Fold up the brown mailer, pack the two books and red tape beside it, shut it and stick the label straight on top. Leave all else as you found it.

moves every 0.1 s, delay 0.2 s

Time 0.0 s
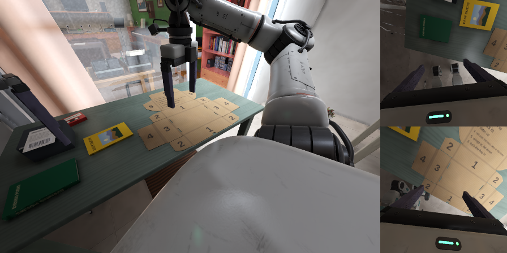C541 R495560360500600500553500585128e565517348 L425554285500600500553500585128e417498211 E442541

hold
E510502
E534506
E567512
E599517
E620521
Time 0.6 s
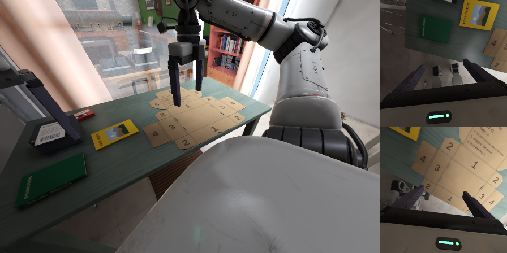C541 R505560360500600500560500580128e573517343 L429554291500600500559500580128e416497217 E446541

E625522
E613520
E585515
E550508
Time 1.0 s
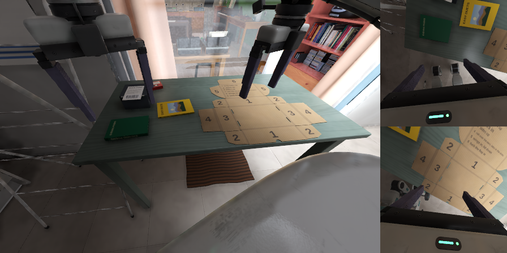C547 R572558339500600500593500537128e621515288 L471552320500600500593500537128e421496265 E478547

hold
hold
hold
hold
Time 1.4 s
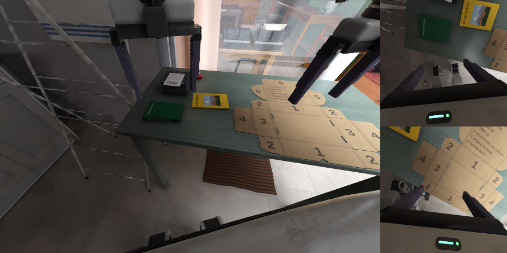C549 R590558326500600500598500520128e629515267 L487551324500600500598500520128e428495278 E488549

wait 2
R500499500 L500499500
R500495500e500495500 L500495500e500495500
R500488500e500488500 L500488500e500488500
R500481500e500482500 L500481500e500482500
R500476500e499478500 L500477500e501479500
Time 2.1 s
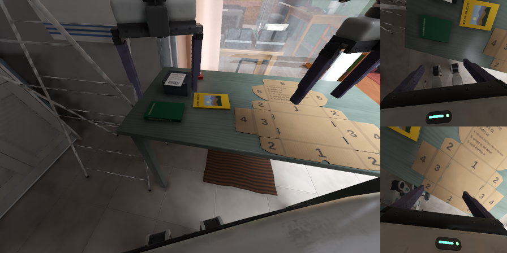C549 R590558325500600500598500520128e629514266 L487551324500600500598500520128e428494278 E488549

R500475500e499477500 L500475500e501478499
R500478500e500479500 L500478500e501479500
R500479500e500480500 L500479500e500479500
R500480500e500480500 L500480500e500479500
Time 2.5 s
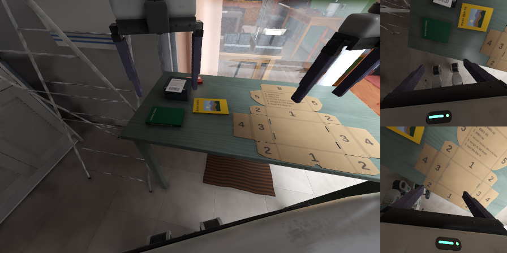C549 R590556325500600500598500520128e629514266 L487550324500600500598500520128e429495278 E488549

R500480500e500479500 L500479500e500479500
R500480500e500479500 L500480500e500479500
R500480500e500480500 L500481500e500480500
R500481500e500481500 L500482500e499481500
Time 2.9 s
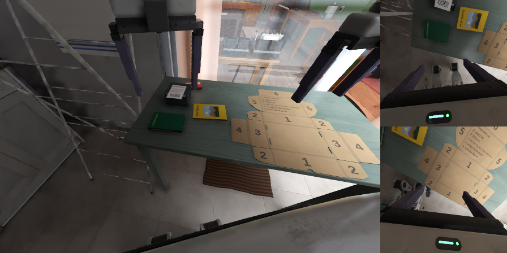C549 R590556325500600500598500520128e629514266 L487549324500600500598500520128e429495278 E488549

R500482500e500481500 L500482500e499481500
R500486500e501483500 L500485500e498482501
R500492500e501489500 L500492500e498488501
hold
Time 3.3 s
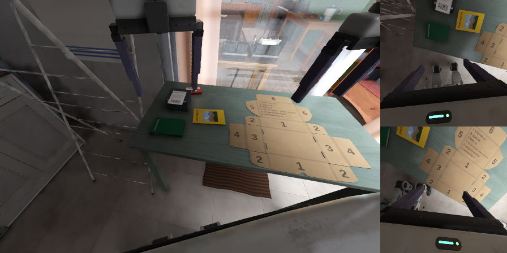C549 R590557325500600500598500520128e629514266 L487550324500600500598500520128e428494278 E488549

hold
R500500500
hold
hold
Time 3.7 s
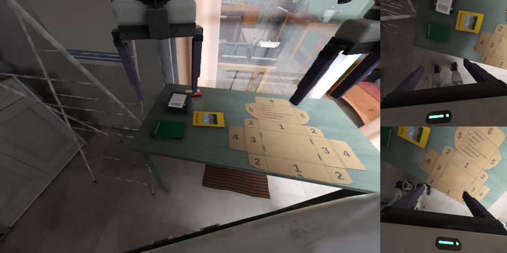C549 R590558325500600500598500520128e629515266 L487552324500600500598500520128e428495279 E488549

B500500498
B500500493
B500500487
B500500480
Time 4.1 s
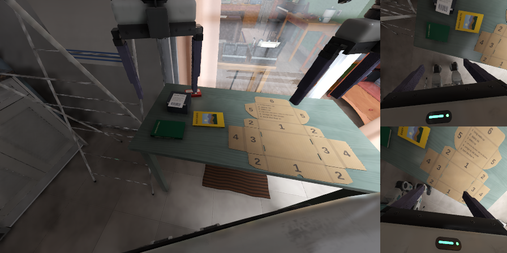C549 R590558325500600500598500520128e629515266 L487551324500600500598500520128e428495279 E488549

R501500500 B500500473
L501500500 B500500466
B500500460
B500500454
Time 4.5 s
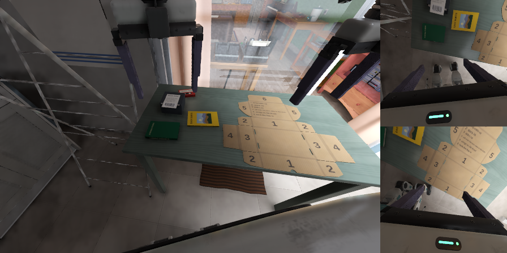C549 R590558325500600500598500520128e629515266 L487551324500600500598500520128e428495279 E488549

B500500449
R501500499 B500500444
B500500439
B500500434
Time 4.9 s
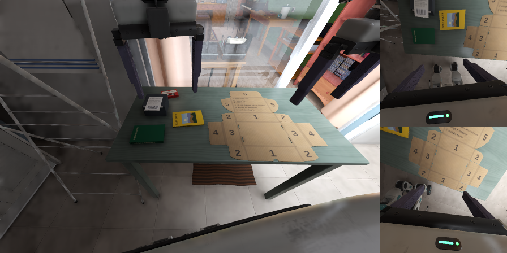C549 R590558325500600500598500520128e631516263 L487552324500600500598500520128e430495280 E488549

B500500430
L501500500 B500500427
B500500424
B500500421
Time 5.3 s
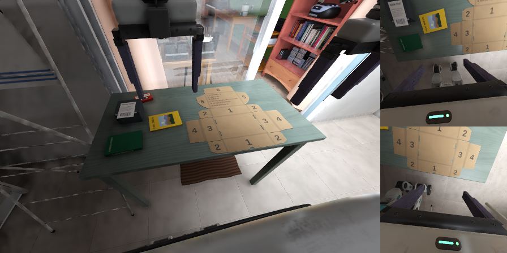C549 R590558325500600500598500520128e630516266 L487552324500600500598500520128e428495279 E488549

B500500419
B500500417
B500500416
B500500416
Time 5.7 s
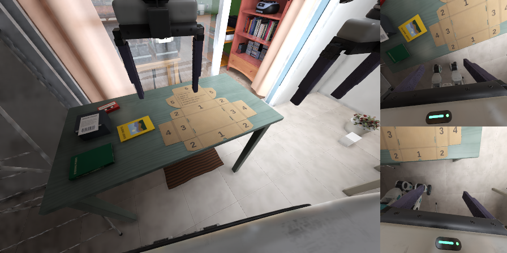C549 R590558325500600500598500520128e630516266 L487552324500600500598500520128e429495279 E488549

B500500417
B500500417
B500500418
B500500420
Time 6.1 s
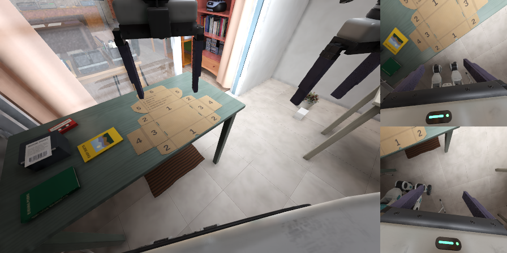C549 R590558325500600500598500520128e631516262 L487552324500600500598500520128e431495281 E488549

B500500423
B500500426
B500500429
B500500433
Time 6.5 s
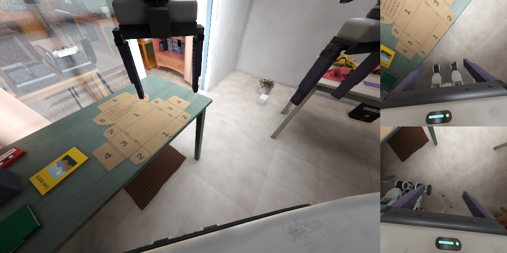C549 R590558325500600500598500520128e631516262 L487552324500600500598500520128e430495281 E488549

B500500437
B500500442
B500500447
B500500452
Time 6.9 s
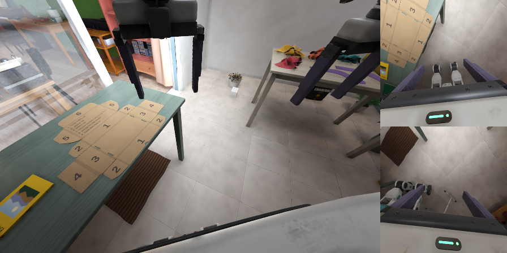C549 R590558325500600500598500520128e630516266 L487552324500600500598500520128e429495279 E488549

L499499500 B500500458
R499500500 B500500464
L499500500 B500500471
B500500477
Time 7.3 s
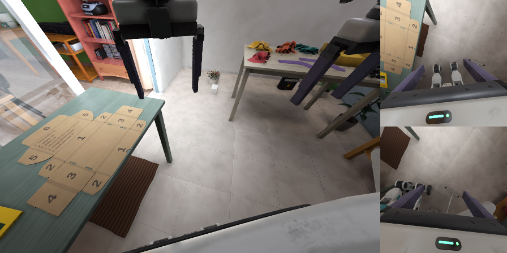C549 R590558325500600500598500520128e630516264 L487551324500600500598500520128e429495280 E488549

B500500484
R499500501 L499500500 B500500490
B502500497
B510500505
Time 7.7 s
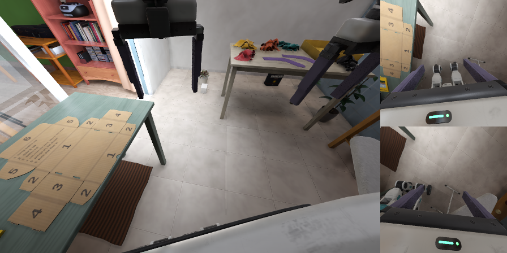C549 R590558325500600500598500520128e629515266 L487551324500600500598500520128e428495279 E488549

B524500512
B538501519
B549501524
R499500502 B556501527
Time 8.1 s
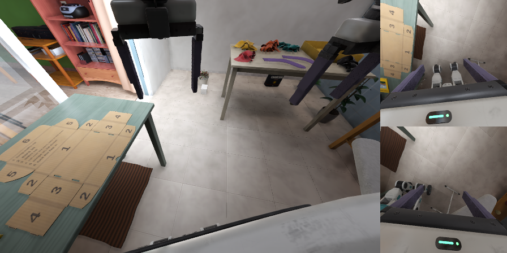C548 R590558326500600501598500520128e628515271 L487551324500600500598500520128e427495281 E488549

B559501528
B557502527
B550502524
B540501520
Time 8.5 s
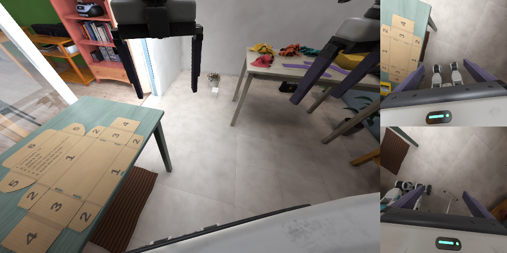C549 R590558326500600500598500520128e629515266 L487551324500600500598500520128e428495279 E488549

B526500514
B512500506
R501499497 B502500505
B499500512
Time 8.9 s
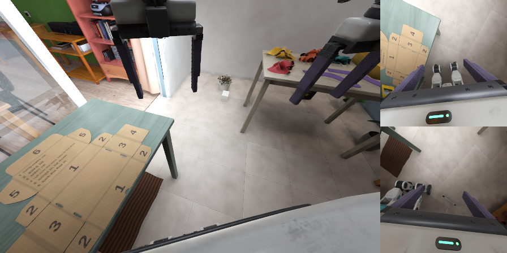C549 R590558325500600500598500520128e629515266 L487552324500600499598500520128e428495278 E488549

B499500522
R499501502 B501500533
B502500543
L499500500 B502500551
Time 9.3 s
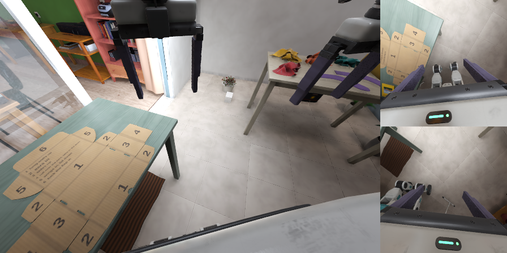C549 R590558325500600500598500520128e628515268 L487551324500600500598500520128e427495278 E488549

R499500500 B502500558
L499500499 B502500565
B502500571
R499500501 B502500575
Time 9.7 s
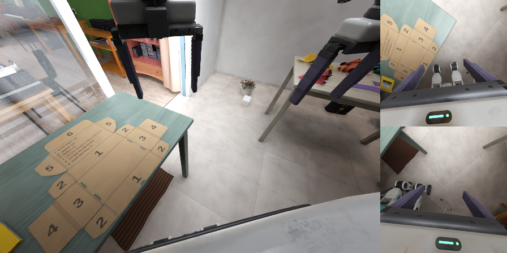C549 R590558326500600500598500520128e629515266 L487551324500600500598500520128e428495279 E488549

B502500578
B502500579
B502500579
B502500577
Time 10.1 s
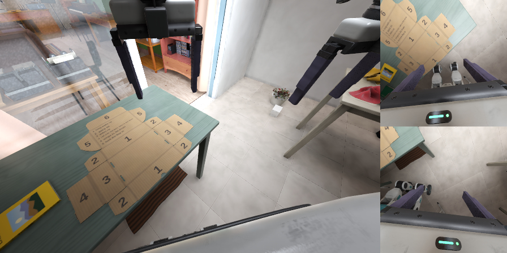C549 R589558326500600500598500520128e629515267 L487551324500600500598500520128e428495278 E488549

B502500575
B502501571
B502501566
R500499499 B502500559
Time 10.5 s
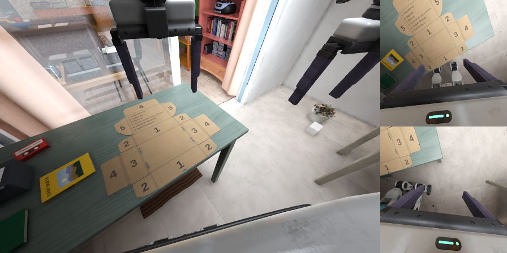C549 R589558326500600500598500520128e627515270 L487551324500600500598500520128e426495277 E488549

B501500551
B501500543
B501500534
R501500500 B501500524
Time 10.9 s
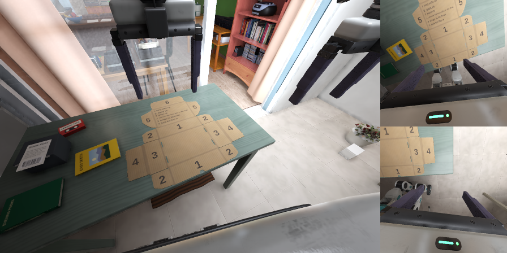C549 R590558326500600500598500520128e629515267 L487551324500600500598500520128e428495278 E488549

L501500501 B500500513
R502500499 L502500500
R501500499
hold
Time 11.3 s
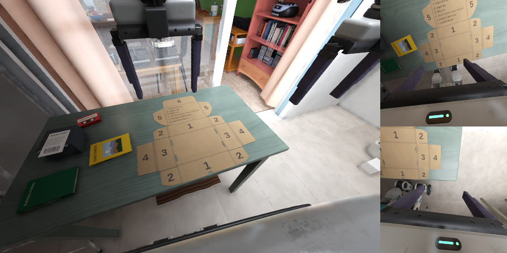C549 R590558326500600500598500520128e629515266 L487551324500600500598500520128e428495279 E488549

hold
R488512506501506507460e503512502 L512509508502491493500
R475525513501512514460e505522504 L526519516503482485500
R461532521501519522460e506528503 L537522523502474478500
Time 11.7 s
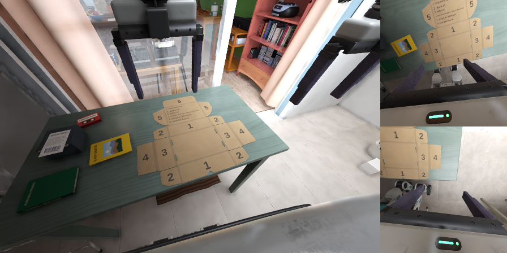C549 R589558326499600501598501519128e630517267 L488552325501600500598499522128e428496279 E488549

R450531526502525527460e506530501 L545518526501469473500
R447524528501529531460 L548510525498467470500
R449516529499531532460 L547503524495467468500
R453507530497531532460 L543495523492468467500
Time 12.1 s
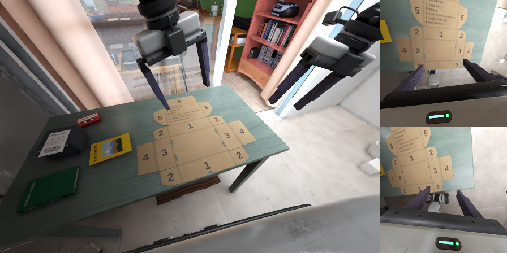C549 R574570334472596506596529493078e631526268 L502560333528596508580472553128e424502281 E488549

R459500530495531533462 L539489524489470467500
R467493531494530533500 L534483525487472467500
R475488532493530533500 L529478526486472466500e492513502
R483484534493530533500 L522474528485473466500
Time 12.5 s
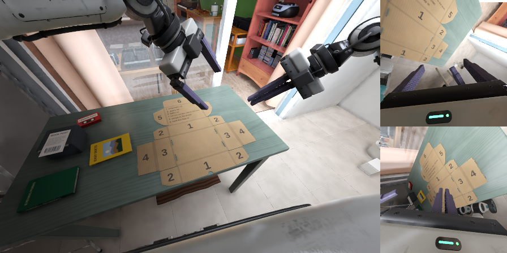C549 R554574347437574524560565454000e633533265 L521559343563575520527455585128e419511284 E488549

R491481534492530533500 L515471531485474466500
R500480535491529533500 L507470533485476465500
R507479535491529533500 L500469535484477464500
R515480535491529532500 L492468538484477464500
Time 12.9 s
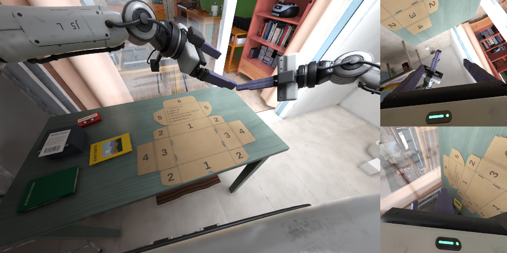C549 R546568361425544549498573432000e634537263 L531548355582544536471477593128e416515285 E488549

R521481532492528531500 L486470537485478466500
R521485525494524526500 L482476532488481471500
R520491518495519521500 L480484527491484477500
R520493515495517518500 L479487525493486480500
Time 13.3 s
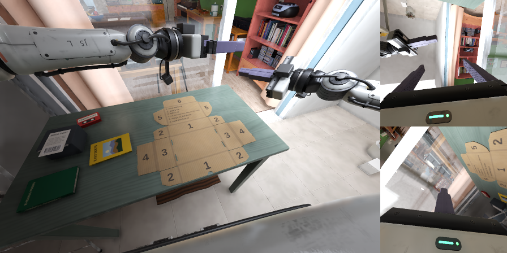C549 R552560376437517576438548438000e635538262 L529535371581512558441523577128e416517286 E488549

R523497516493519519500 L473490528491484479500
R528507516488523523500 L461498535486479474500
R531522512482526525500 L450512538481474472500
R528540503476527523500 L446528534477473474500
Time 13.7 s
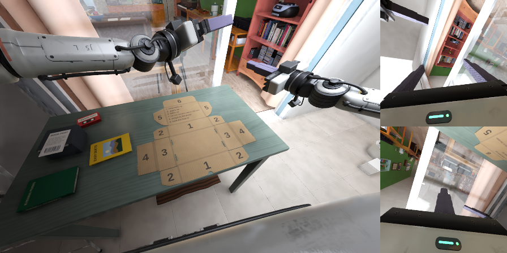C549 R563557384461508592410515460000e634537264 L517529385563496578439559553128e417518286 E488549

R520554491471525520500e495496515 L447541526475473477500
R509563478467522518500 L450552517474474479500
R499565466466518515500 L456560506472475481500
R489559457466515513500 L463566495470476482500e508500502
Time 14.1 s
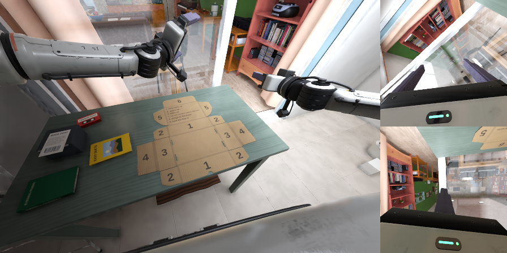C549 R573576383490536593403474500000e632535270 L494543399527509596456590504128e420518287 E488549

R482551450467513512500 L470567484469477482500e508502503
R476543446468511511500 L478567474469478481500e505508504
R472536443470509511500 L488566463468478481500e504512504
R468528441471509511500 L496562455468478481500e503515504
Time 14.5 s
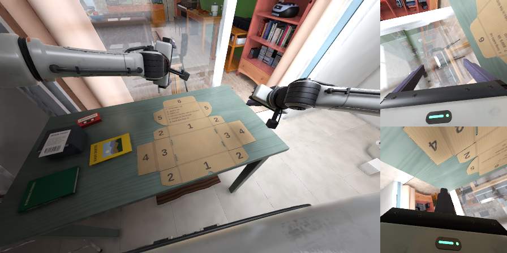C549 R567600364497575566414465536000e628533277 L478571395502548588490588453128e422520288 E488549

R466520439472509509500 L505556449468478480500e503516504
R465513438473509508500 L511547446468476479500
R465508438474511506500 L516538446470475481500
R466504437475513504500 L519529448473475484500
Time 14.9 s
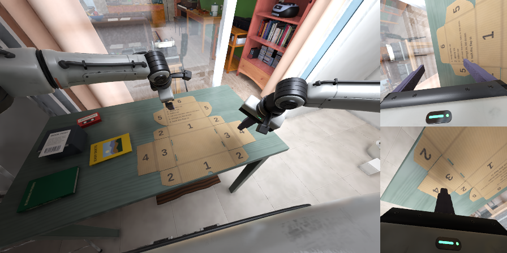C549 R555611341492593535424472558000e625530282 L477594378497580560528558424128e423525290 E488549

R467502438478517499500e475490527 L519520454476474486500
R467502441483523494500e463485534 L517514461479473489500
R469505449489526490500 L513511468482470492500e512506504
R473510461495524491500 L509509475484466496500
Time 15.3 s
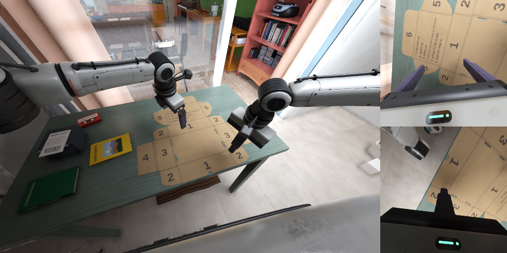C549 R540613314491600502439493579000e616528292 L484607356504597523568514428128e425532291 E488549

R481511475499517495500 L505507483488471499500
R491506489500508498500 L503504492494485500500
hold
R499500501
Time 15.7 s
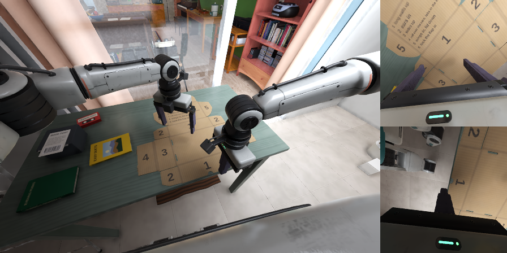C549 R529617296502600493469507595000e599524305 L489611344506600501593495465128e430535292 E488549

hold
L501501498499494501500
L502504494496482501500
L504508492494473502500
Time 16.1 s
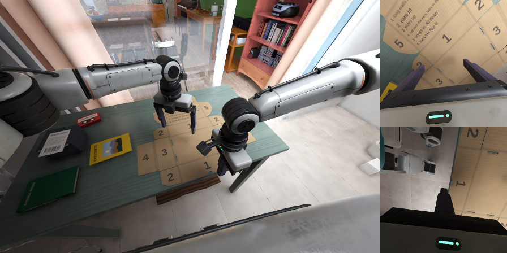C549 R529617296502600493471507595000e597524306 L489611344506600500595494468128e431535292 E488549

L505510494493469503500e514504501
L504510496495471503500e513504502
L503509498497476503500e510503501
L501507500498483502500
